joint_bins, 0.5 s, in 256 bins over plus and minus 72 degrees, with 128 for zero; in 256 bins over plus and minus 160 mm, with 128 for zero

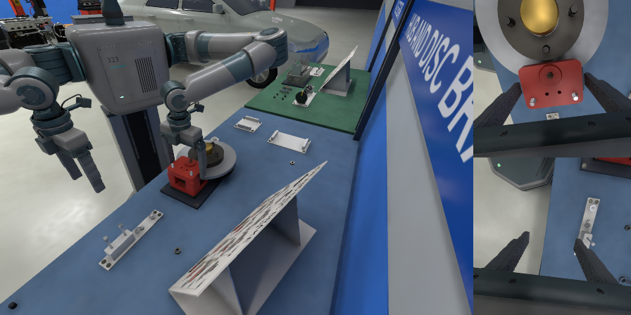R joints 94 59 -87 137 -83 93 -35, 419 -270 179, 0 0 -100, 92 39 0, 90. L joints 99 17 -106 120 -89 75 35, 456 6 108, 0 0 -100, 92 39 0, 126. Torso joints 682. Base. Camera 1006 -225 607, -60 50 -62, 62 78 2

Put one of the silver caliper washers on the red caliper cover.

118 110 123 116 116 123 134 99 136 141 134 132 138 134 118 250 128 128 128 128
